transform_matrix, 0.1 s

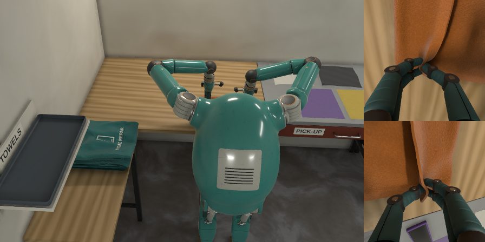R 459 -100 840, 28 0 -96, 96 0 28, 0, tips 0 -7 146, 12 7 148, -12 5 147. L 482 122 842, 12 0 -99, -99 -1 -12, 0, tips 0 3 145, 12 -10 146, -12 -10 146. Base. Camera -1242 187 2074, 77 4 -63, 5 -100 0
right matrix: -0.005 0.959 0.285 0.459 1.000 0.004 0.003 -0.100 0.001 0.285 -0.959 0.840; gripper: 0.000; thumb: 0.000 -0.007 0.146; index: 0.012 0.007 0.148; middle: -0.012 0.005 0.147
left matrix: 0.006 -0.993 0.119 0.482 -1.000 -0.006 0.000 0.122 0.000 -0.119 -0.993 0.842; gripper: 0.000; thumb: 0.000 0.003 0.145; index: 0.012 -0.010 0.146; middle: -0.012 -0.010 0.146
base: 0.000 0.000 0.000

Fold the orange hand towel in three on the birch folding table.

right matrix: -0.005 0.970 0.243 0.458 1.000 0.004 0.003 -0.100 0.002 0.243 -0.970 0.839; thumb: 0.000 0.020 0.129; index: 0.012 -0.016 0.136; middle: -0.012 -0.016 0.135
left matrix: 0.006 -0.996 0.088 0.478 -1.000 -0.007 -0.001 0.122 0.002 -0.088 -0.996 0.841; thumb: 0.000 -0.022 0.129; index: 0.012 0.009 0.137; middle: -0.012 0.008 0.137
